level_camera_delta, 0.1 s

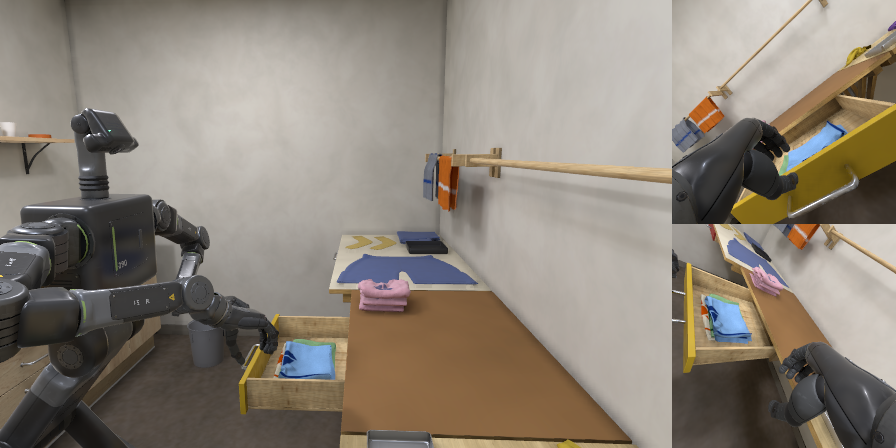R -192 437 833, 13 98 12, 73 -18 66, 43, tips 15 18 125, 21 76 125, 3 75 126, -13 76 122, -27 78 110. L -319 555 1237, 60 80 -3, -80 60 4, 32, tips 15 -23 125, 21 -71 125, 4 -70 125, -12 -71 122, -28 -73 109. Base. Camera 1390, 0 18 98, 100 1 0

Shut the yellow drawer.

R500500500500500500499t500500500i500500500m500499500r500499500l500500500 L496521499500500496499t500500500i500500500m500500500r500500500l500500500 B500500500
